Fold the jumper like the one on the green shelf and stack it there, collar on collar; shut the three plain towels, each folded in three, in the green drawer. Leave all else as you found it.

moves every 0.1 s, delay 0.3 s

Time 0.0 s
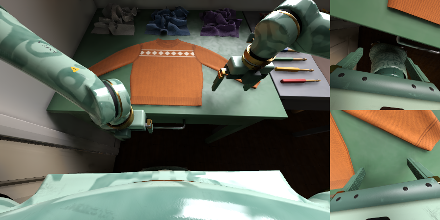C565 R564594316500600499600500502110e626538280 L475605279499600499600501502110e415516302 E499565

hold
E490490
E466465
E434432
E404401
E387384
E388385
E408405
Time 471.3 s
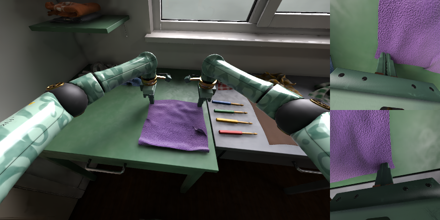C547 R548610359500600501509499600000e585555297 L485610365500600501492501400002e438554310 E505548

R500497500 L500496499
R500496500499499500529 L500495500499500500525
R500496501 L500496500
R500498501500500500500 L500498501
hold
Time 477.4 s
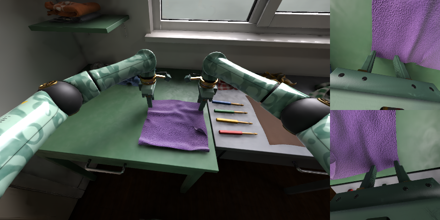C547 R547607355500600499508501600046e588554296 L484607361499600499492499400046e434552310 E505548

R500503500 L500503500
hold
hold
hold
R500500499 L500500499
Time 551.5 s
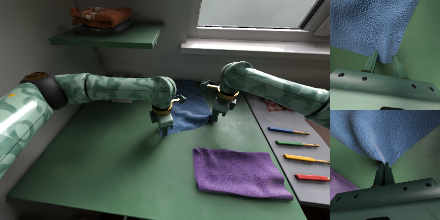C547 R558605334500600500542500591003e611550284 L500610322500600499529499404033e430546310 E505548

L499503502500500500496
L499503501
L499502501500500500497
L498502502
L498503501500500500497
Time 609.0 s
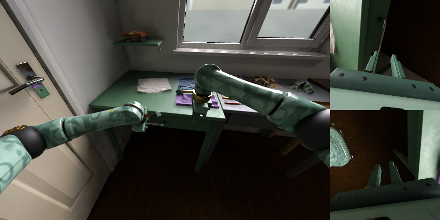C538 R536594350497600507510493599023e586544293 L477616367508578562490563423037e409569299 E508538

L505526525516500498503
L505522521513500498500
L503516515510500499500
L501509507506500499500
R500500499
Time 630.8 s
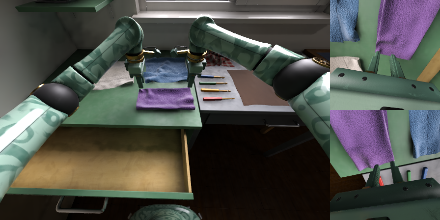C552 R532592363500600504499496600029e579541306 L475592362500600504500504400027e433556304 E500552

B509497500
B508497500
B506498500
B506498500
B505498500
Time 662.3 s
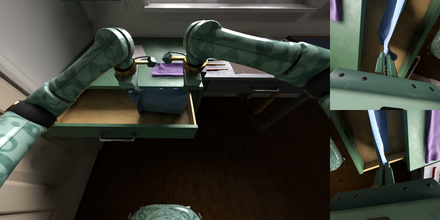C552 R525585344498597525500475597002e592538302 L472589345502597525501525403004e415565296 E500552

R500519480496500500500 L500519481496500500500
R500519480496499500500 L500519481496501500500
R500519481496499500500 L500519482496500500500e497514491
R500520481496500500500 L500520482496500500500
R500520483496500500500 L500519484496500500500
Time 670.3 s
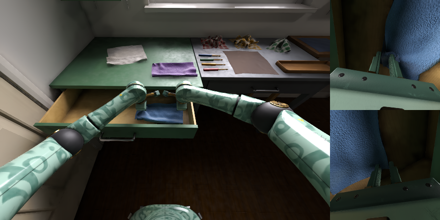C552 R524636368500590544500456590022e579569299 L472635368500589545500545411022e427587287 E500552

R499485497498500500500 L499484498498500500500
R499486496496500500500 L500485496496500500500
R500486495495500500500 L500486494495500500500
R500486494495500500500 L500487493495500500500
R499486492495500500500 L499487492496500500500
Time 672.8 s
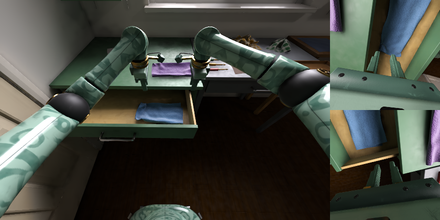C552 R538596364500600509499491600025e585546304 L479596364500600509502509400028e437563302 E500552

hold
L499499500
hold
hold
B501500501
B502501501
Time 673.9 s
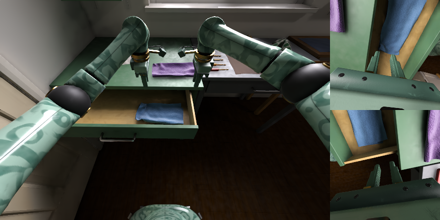C552 R540592364500600505499495600025e585543305 L480592364500600505502505400028e440558304 E500552

B507502503
B508503504
B509503504
B510503504
B511503505
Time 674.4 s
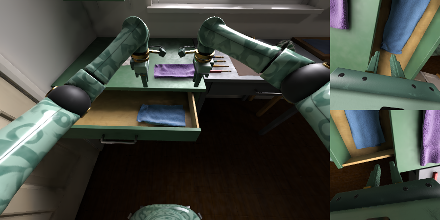C552 R540593364500600505499495600025e585543304 L480592364500600505502505400028e440558304 E500552

R500499499 B512503506
B512503506
B513504506
B514504506
B514504506
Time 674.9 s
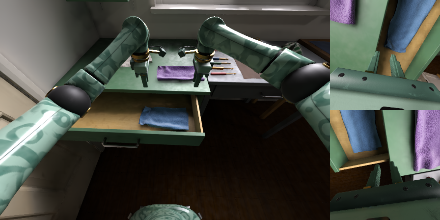C552 R540592364500600505499495600025e585543304 L480592364500600505502505400028e440558304 E500552

B514504507
B515504507
B516505507
B516505507
B517505508
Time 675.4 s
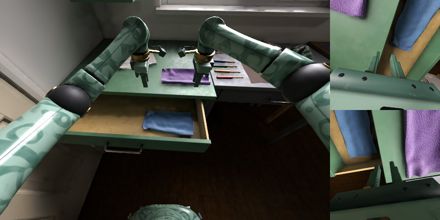C552 R540593364500600505499495600025e585543304 L480592364500600505502505400028e440558304 E500552

B517505508
B517505508
B517505508
B518505508
B518505508
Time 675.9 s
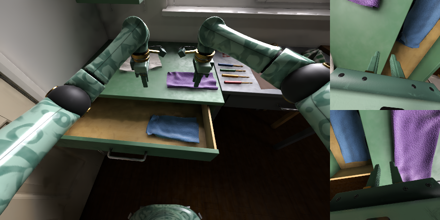C552 R540592364500600505499495600025e585543304 L480592364500600505502505400028e440558304 E500552

B518505508
B518505508
B518505509
B518505509
B518505508
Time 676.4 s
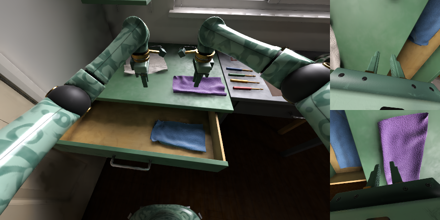C552 R540593364500600505499495600025e585543304 L480592364500600505502505400028e440558304 E500552

B518505508
B518505508
B517505508
B517505508
B517505508
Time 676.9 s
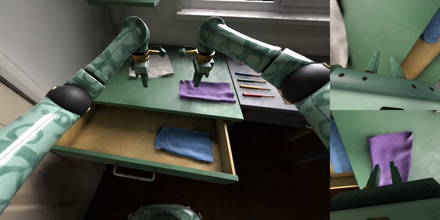C552 R540593364500600505499495600025e584543305 L480592364500600505502505400028e440558305 E500552

B517505508
B516505508
B516505507
B515504507
B515504507
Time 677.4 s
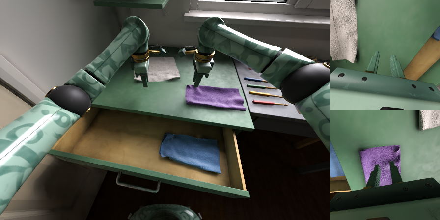C552 R540593364500600505499495600025e585543304 L480592364500600505502505400028e440558304 E500552

B514504507
B514504506
B513504506
B512504505
B512503505
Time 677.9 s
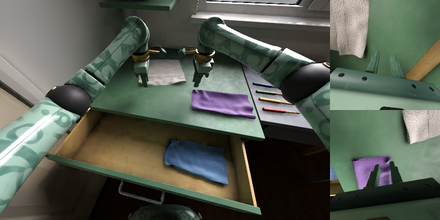C552 R540593364500600505499495600025e585543304 L480592364500600505502505400028e440558304 E500552

B511503505
B510503505
B509503505
B509503504
B508502503
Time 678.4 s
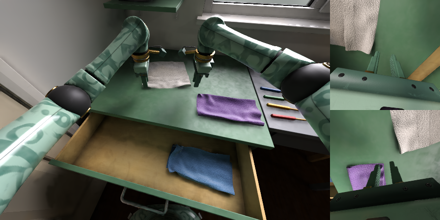C552 R540593364500600505499495600025e584543305 L479592364500600505502505400028e440558304 E500552

B507502503
B506502503
B505501503
B504501502
B504501501
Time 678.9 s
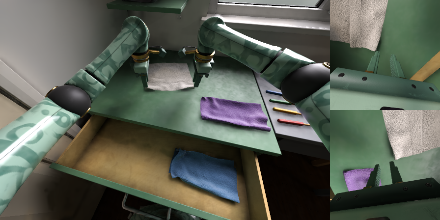C552 R540593364500600505499495600025e585543304 L479592364500600505502505400028e440558304 E500552

hold
B502500501
hold
hold
hold
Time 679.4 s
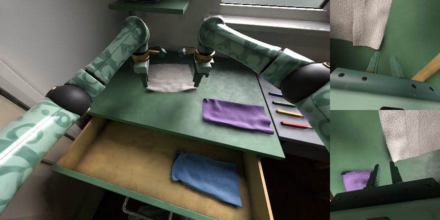C552 R540593364500600505499495600025e585543304 L480592364500600505502505400028e440558304 E500552

hold
R501502502 L501502502
R502505506 L502506505
R502509509500501500500 L503509507500499500500
R503512510 L503512509
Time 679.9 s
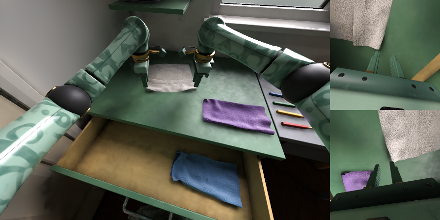C552 R540593364500600505499495600025e585543304 L480592364500600505502505400028e440558304 E500552

R503514509 L503514509501499500500
R503514508501501500500 L503514509
R501512506 L502512507
R501509504 L501508504
L500504501
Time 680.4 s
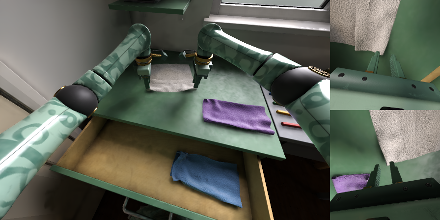C552 R541599369500600505500495600025e581546305 L481599368500600505503505400028e445558304 E500552

hold
hold
hold
R500505500 L499504500
R500510501499500499500 L499509501
R500512501 L500512500
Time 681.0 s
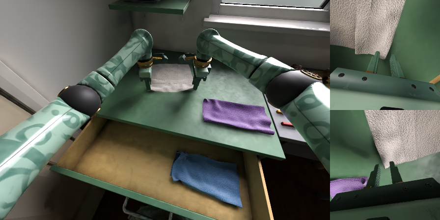C552 R541602371500600506500494600025e579548305 L481602370500600506503506400028e447558304 E500552

R500510500 L500511500
R501506499 L501506499
hold
hold
hold
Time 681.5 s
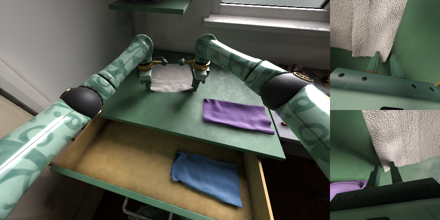C552 R542607371501600505500495600025e577550305 L481607370500600506503506400028e448560304 E500552

R500500499 L500500500
R500501499 L500501500
R500502500 L500502499
R500502500 L500502499499500500500
R500502499 L499502500
R500502499 L500502500
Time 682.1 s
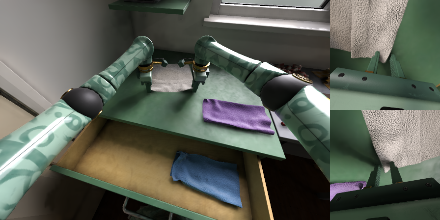C552 R542608371500600505500495600025e577551305 L481608371500600506503506400028e448560304 E500552

R500502500 L500502499
R500502500 L500502499
hold
L500502500
hold
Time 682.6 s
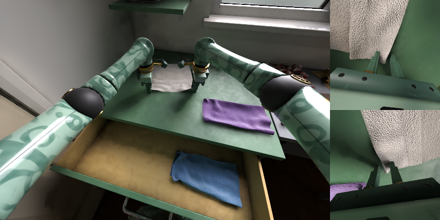C552 R542609371500600505500495600025e577551305 L481609371500600505503505400028e449560304 E500552

hold
L500502500500500500496
R500502500
R500502501500500500496 L500502501500500500497
hold
R500502501500500500497 L500503501499500500497
R500502501 L499502501
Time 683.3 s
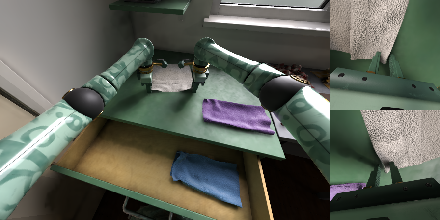C552 R542609371500600505500495600025e576551305 L481609371500600506503506400022e449560304 E500552

R500502501499500500497 L499502501500500500497
R500502502
R500502501500500500497 L500502501500500500497
R500502501 L500502502
R500503502500500500493 L500503502500500500493
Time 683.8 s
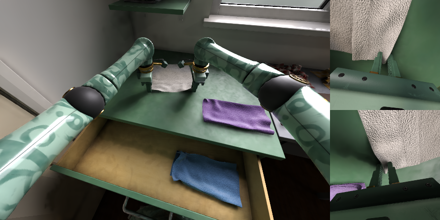C552 R542609372500600505500495600016e576551306 L481609372500600505503505400016e450559304 E500552

R500502502500500500493 L500502502500500500493
R500502502 L499502502
hold
hold
hold
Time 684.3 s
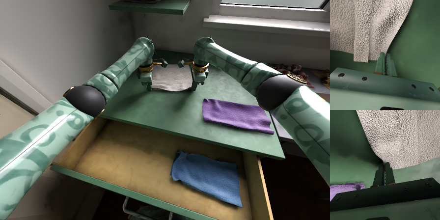C552 R541609373501600506500494600004e575551306 L481609372500600506503506400004e451558304 E500552

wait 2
R500496499501500500500 L499496499502500500500
R500488499504500501500 L499488499504501500500
R500477499506500501495 L500477499506502500495
R500470498507500501500 L500469498506501500500
R500467499506499500500 L499467499506500499500
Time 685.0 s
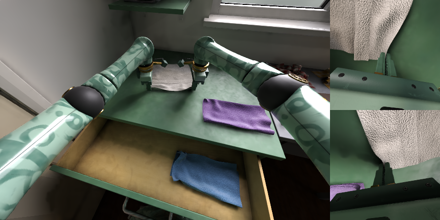C552 R541608373500600507500493600003e575551305 L481608372500600508503508400003e450559304 E500552

R500467500506499500500 L500467500506500499500
R500467500506500501500 L500467500506500500500
R500467500505500501500 L500467500506500500500
R500467500505500500500 L500467500505500499500
R500468500506500500500 L499468500505500499500
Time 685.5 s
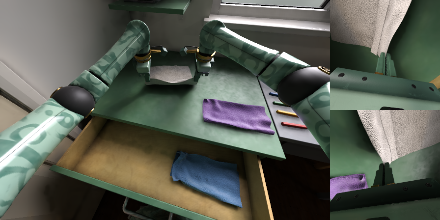C552 R541592373499598519499481598003e584545304 L481592372501598519502519402002e443559304 E500552

R500467500506500501500 L500467500506500500500
R500466500506500501500 L500467499506500500500
R500467499505501500500 L500467500506500500500
R500468499505501500500 L499468500505501500500
R500467498505501500500 L500467499505501500500
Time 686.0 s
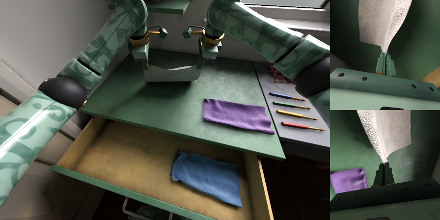C552 R541574373498596529500471596003e589538303 L481574372501596529502529404002e440553305 E500552

R500467498505501500500 L500467498505501500500
R499467497505500500500 L499467498505500500500
R499467497505500500500 L499467499505500500500
R500467497505501500500 L500467499505501500500
R499467497505501500500 L500466498505501500500
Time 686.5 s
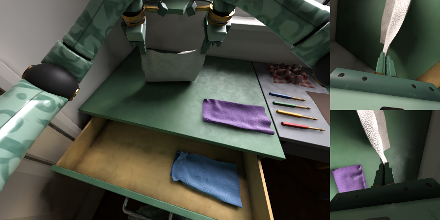C552 R541557373498592538501462592003e590530302 L481557372502592538500538408002e438545307 E500552

R499467496505501500500 L500466498505501500500
R499468496505501500500 L499469498505501500500
R499473496504501500500 L500474498504500500500
R500481497503500500500 L500481498503500500500
R500490499 L500490499
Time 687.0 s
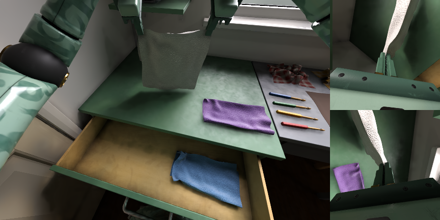C552 R541539371499589546503454589003e590521301 L481539372502589546499546411002e438534307 E500552

hold
hold
R500499499
hold
L500499499
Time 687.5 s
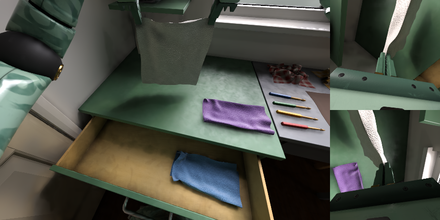C552 R541533371499587549503451587003e590517300 L481533372502587549499549413002e438530306 E500552

hold
hold
hold
hold
hold
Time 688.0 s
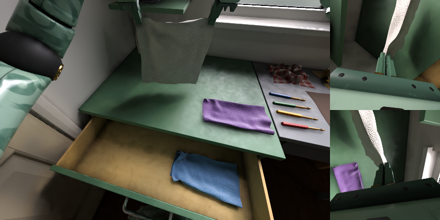C552 R541533371499587549503451587003e590517300 L481533372502587549499549413002e438530306 E500552

hold
hold
hold
hold
hold
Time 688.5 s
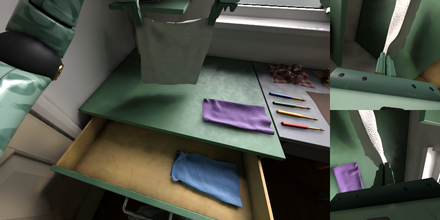C552 R541533371499587549503451587003e590517300 L481533372502587549499549413002e438530307 E500552

hold
hold
hold
hold
hold
